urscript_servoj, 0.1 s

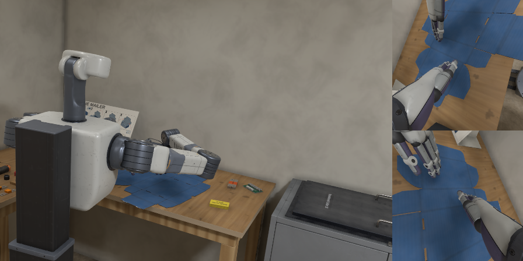R joints 72 32 -74 83 68 -76 19, 609 -135 900, -27 -15 -95, 83 47 -31, 28, tips 55 104 75, 26 141 101, 5 153 102, -17 145 97, -40 120 89. L joints 79 31 -86 90 78 -75 13, 553 94 907, -26 28 -92, -64 67 38, 30, tips 55 -104 74, 26 -144 96, 5 -153 102, -17 -145 98, -39 -122 87. Torso joints 690. Base. Camera -1101 -705 1630, 94 24 -26, 27 -96 10
servoj([1.2567, 0.5668, -1.2986, 1.4472, 1.1921, -1.3246, 0.3318]) # right
rq_move(180) # right
set_thumb([0.055, 0.104, 0.075]) # right
set_index([0.026, 0.141, 0.101]) # right
set_middle([0.005, 0.153, 0.102]) # right
set_ring([-0.017, 0.145, 0.097]) # right
set_little([-0.040, 0.120, 0.089]) # right
servoj([1.3860, 0.5437, -1.4934, 1.5766, 1.3540, -1.3072, 0.2307]) # left
rq_move(177) # left
set_thumb([0.055, -0.104, 0.074]) # left
set_index([0.026, -0.144, 0.096]) # left
set_middle([0.005, -0.153, 0.102]) # left
set_ring([-0.017, -0.145, 0.098]) # left
set_little([-0.039, -0.122, 0.087]) # left
set_torso([0.690])
set_base([0.000, 0.000, 0.0000])

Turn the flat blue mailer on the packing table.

servoj([1.2915, 0.4003, -1.3180, 1.2010, 1.1292, -1.2694, 0.4636]) # right
set_index([0.027, 0.143, 0.097]) # right
set_middle([0.005, 0.153, 0.101]) # right
set_ring([-0.018, 0.145, 0.097]) # right
set_little([-0.040, 0.122, 0.086]) # right
servoj([1.4043, 0.5943, -1.5169, 1.7053, 1.4060, -1.3321, 0.1592]) # left
set_little([-0.040, -0.125, 0.084]) # left
set_torso([0.689])
